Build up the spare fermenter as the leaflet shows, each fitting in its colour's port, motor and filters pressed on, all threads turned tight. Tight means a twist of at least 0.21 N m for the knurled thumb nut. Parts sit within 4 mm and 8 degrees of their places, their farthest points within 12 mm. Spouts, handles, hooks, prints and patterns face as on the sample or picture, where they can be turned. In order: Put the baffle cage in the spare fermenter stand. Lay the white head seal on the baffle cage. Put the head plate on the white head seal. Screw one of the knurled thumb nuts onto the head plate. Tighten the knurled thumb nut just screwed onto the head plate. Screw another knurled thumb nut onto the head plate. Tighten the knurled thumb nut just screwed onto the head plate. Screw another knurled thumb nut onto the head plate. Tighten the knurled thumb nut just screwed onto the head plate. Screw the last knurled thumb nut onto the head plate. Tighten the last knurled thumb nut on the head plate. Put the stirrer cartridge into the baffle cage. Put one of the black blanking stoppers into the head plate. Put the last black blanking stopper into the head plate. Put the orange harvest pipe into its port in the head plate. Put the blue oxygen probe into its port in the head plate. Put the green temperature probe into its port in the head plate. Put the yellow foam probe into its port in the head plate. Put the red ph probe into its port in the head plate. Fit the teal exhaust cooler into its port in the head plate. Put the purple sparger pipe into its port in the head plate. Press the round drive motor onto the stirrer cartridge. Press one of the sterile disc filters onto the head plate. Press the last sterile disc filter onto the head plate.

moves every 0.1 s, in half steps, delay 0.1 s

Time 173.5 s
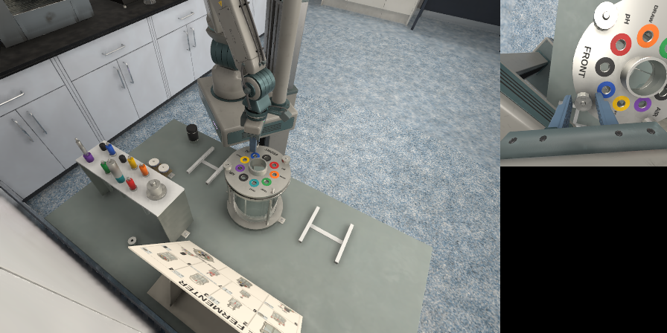C550 R508652403499600500485500401037e474521439

R500500500500386500500
R500500500500386500500
R500500500500386500500
R500500502500388500500
R500500502500388500500
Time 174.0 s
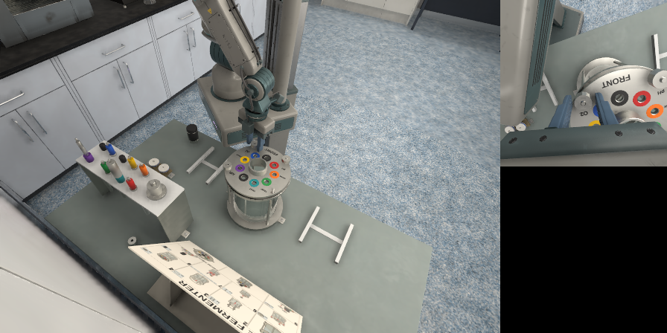C550 R508652403499600501577501436037e462526434

R500500500500386500500
R500500500500386500500
R500500500500386500500
R500500502500386500500
R500500500500388500500
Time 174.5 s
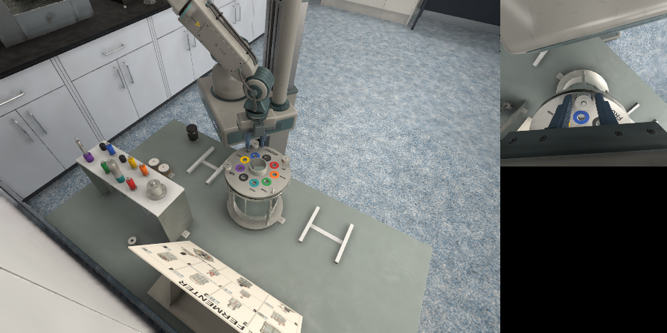C550 R508652403499600501594501533037e448535428

R500500500500388500500
R500500500500394500500
R500500502500432500500
R500500500500474500500
hold
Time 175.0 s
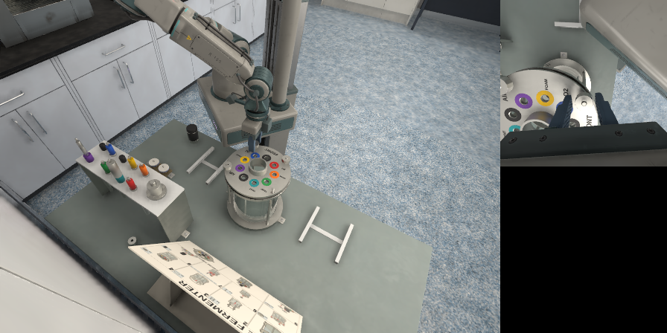C550 R508652403499600501541500591037e437546423

hold
R498502502500546500483
R498502502500592500500e528466517
R498500500500614500500
R498500500500614500500
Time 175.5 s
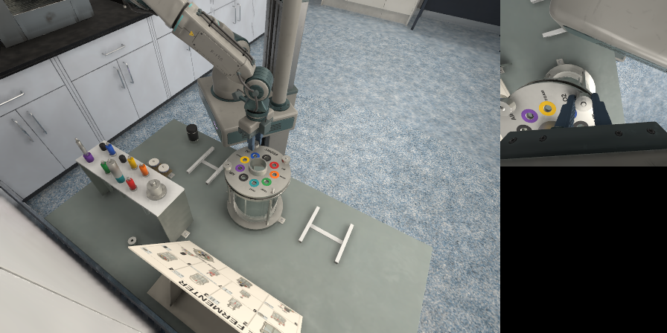C550 R508653403499600501574500567026e440543424

R498500500500614500493
R498500500500614500504
R498500500500614502500
R498500500500614502500
R498500500500614502500
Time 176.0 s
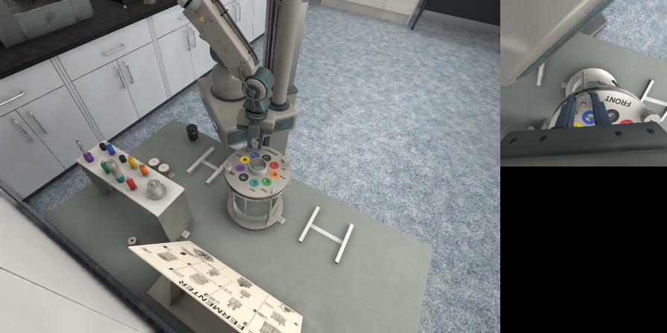C550 R508653403500600501596501471025e453532431

R498500500500614502500
R498500500500614502500
R498500500500614500500
R498500500500614500500
R498500500500614500500
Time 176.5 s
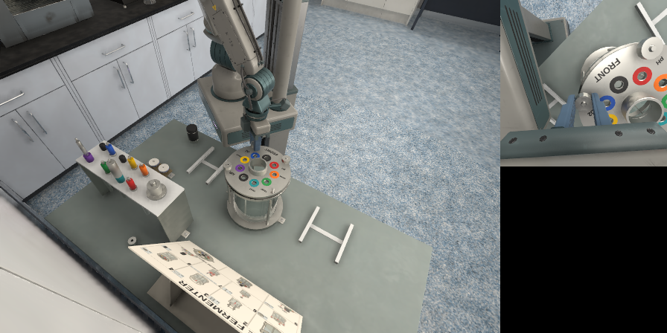C550 R508653403500600501524501403025e467524436

R498500500500614500500
R498500500500614500500
R498500500502614500500
R498500500502614500500
R498500500500614500500
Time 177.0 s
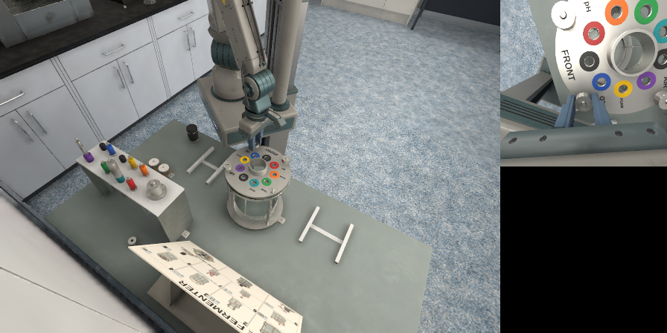C550 R508653403500600500429500429025e478520440

R498500500500614500500
R498500500500614500500
R498500500500614500500
R498500500500614500500
R498500500500614500500
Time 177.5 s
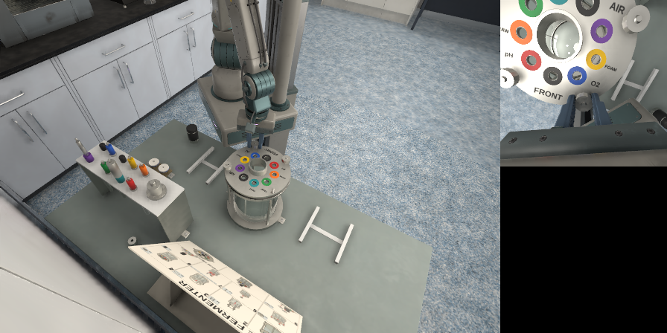C550 R508653403499600500403499525025e485519443

R498500500500614500500
R498500500500614500500
R498500500500614500500
R498500500500598500500
R498500498500522500500
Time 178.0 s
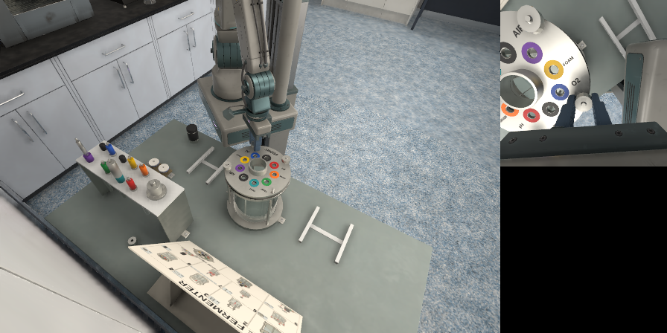C550 R508653403499600501470499595025e490519444

R498500498500440500512
R498500498500396500500
R500500500500386500500
R502500502500386500500
R500500502500386500500
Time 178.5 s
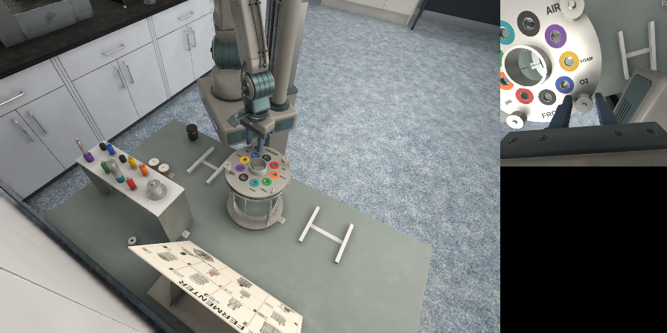C550 R508652403499600500421499561037e488519444

R500500502502386500500
R500500500500386500500
R500500500500386500500e469504487
R500500502500388500500
R500500500500388500500
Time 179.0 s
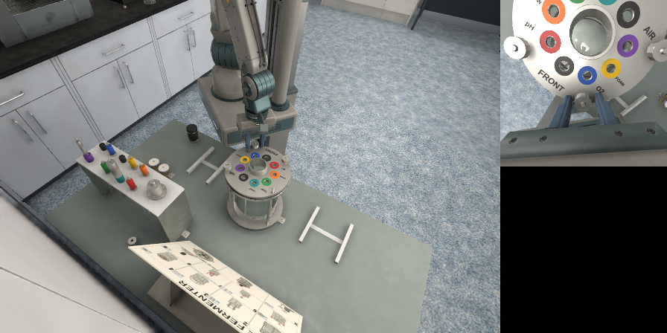C550 R508652403499600501407500464037e482519442

R500500500500388500500
R500500500500386500500
R500500500500386500500
R500500500500388500500
R500500500500388500500
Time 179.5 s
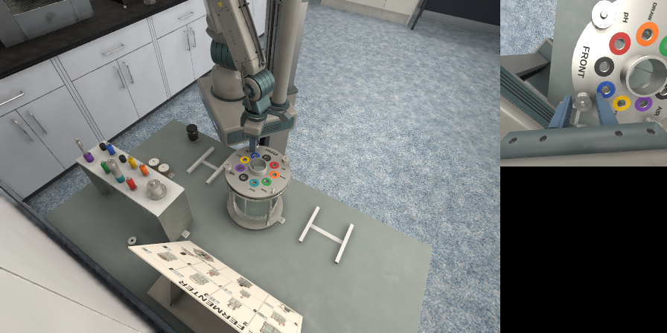C550 R508653403499600501483501402037e473522438

R498500500500388500500
R500500500500388500500
R500500502500388500500
R500500502500388500500
R500500500500386500500
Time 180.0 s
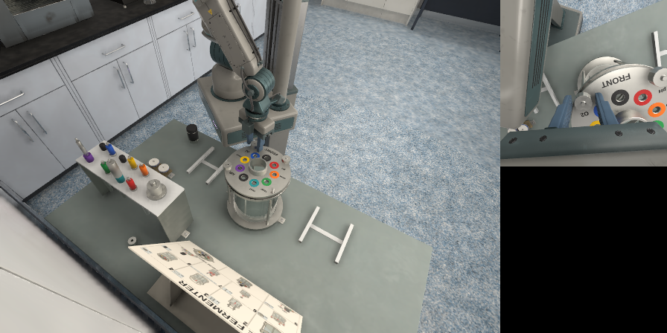C550 R508653403499600501575501433037e462526434

R500500500500386500500
R500500500500388500500
R500500502500396500500
R500500500500432500500
hold
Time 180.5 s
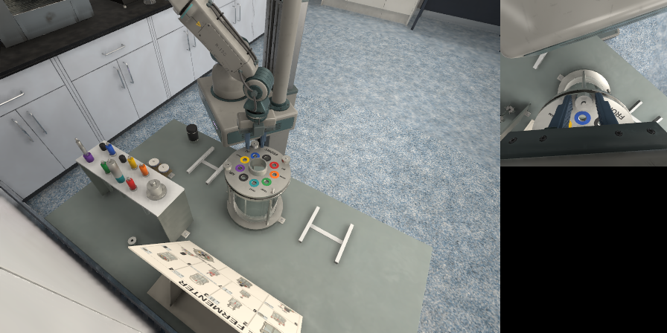C550 R508653403499600501597501524037e449535428

hold
hold
R500500502500546498483
R500500502500592498500
R500500502500614500500
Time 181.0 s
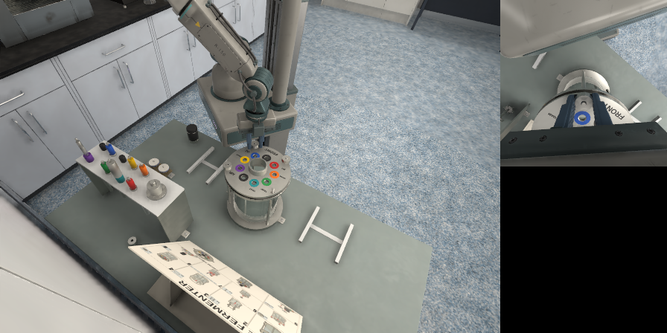C550 R508653403500600501600500508026e448535428

R498500502500616500500
R498500500500616500500
R500500500500616502493
R500500500500616502504
R500500500500616500500
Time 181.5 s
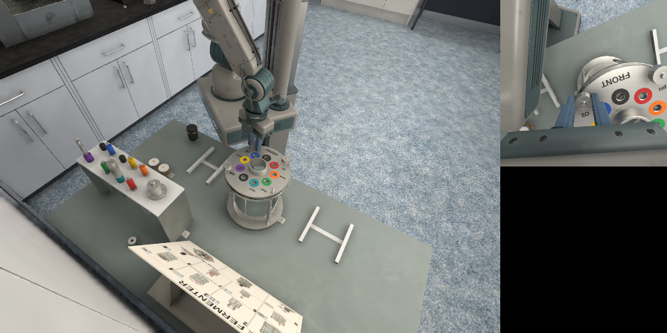C550 R508653403499600500557501418025e463526434

R500500500500616500500
R500500500500616500500
R500500500500616500500
R500500500500614500500
R500500498500614500500
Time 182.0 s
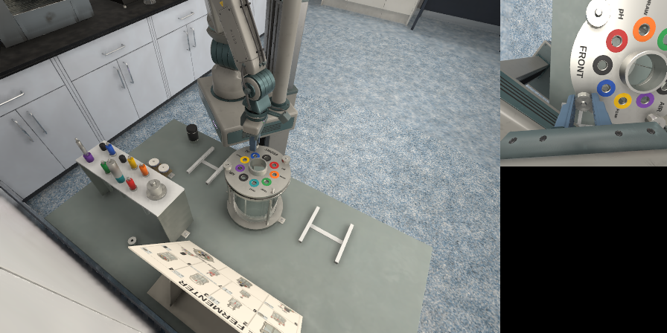C550 R508653403499600500457500410025e475521439

R500498498500616500500
R500498498500616500500
R500500500500500500500
hold
hold
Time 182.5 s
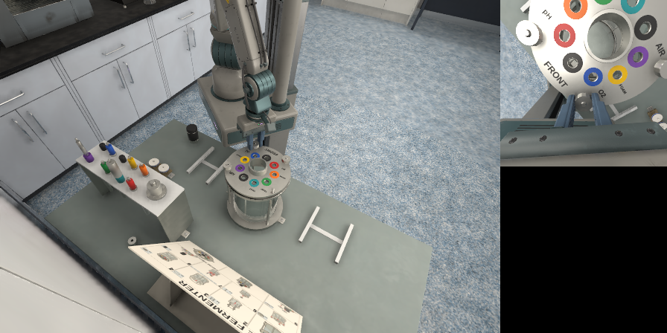C550 R508653403499600500416500445026e481520441

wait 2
R498500502500498500492
R498500502500508500500
R498500502500518500500
R500500500500522500500
R500500500500520500500
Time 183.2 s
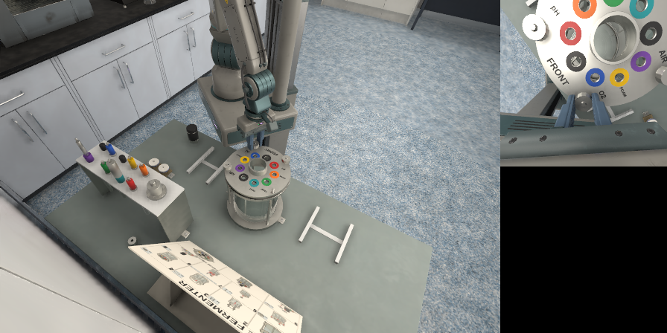C550 R508653403499600500415500448025e481520441

R500500500500514500500
hold
hold
R500500500500506500517
hold
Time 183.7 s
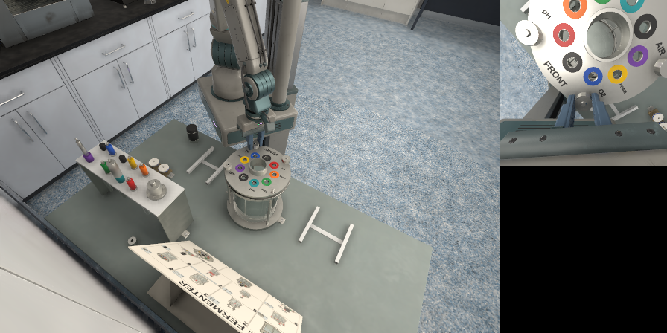C550 R508653403499600500411500454025e481520441

hold
hold
R500496500500500500500
R500472500
R496446500500502500500
